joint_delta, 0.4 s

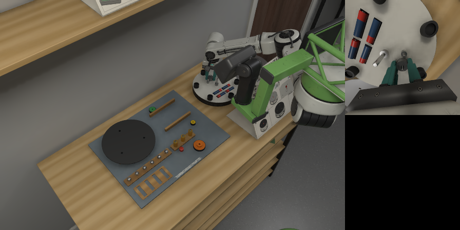R joints 41 85 -112 81 88 -67 84, 928 -92 45, 0 0 -100, 68 73 0, 29. Torso joints 499. Base. Camera 53 664 1120, 55 -32 -77, -52 -85 -1

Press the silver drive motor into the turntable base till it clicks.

R507514513515508485503472 B500500500
